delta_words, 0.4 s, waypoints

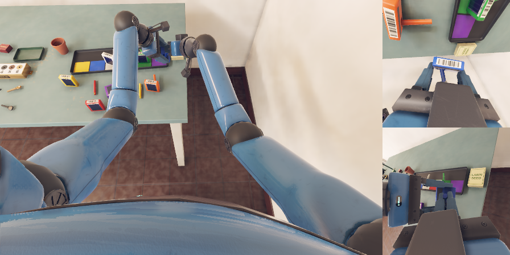R -88 574 645, -59 56 59, 81 35 47, 9. L -112 603 653, 41 84 35, -8 -35 93, 59. Camera 733, 0 89 45, 100 0 0

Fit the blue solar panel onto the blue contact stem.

R up 1 tipaway 0 close 8 L left 1 down 2 near 1 tipaway 0 close 11
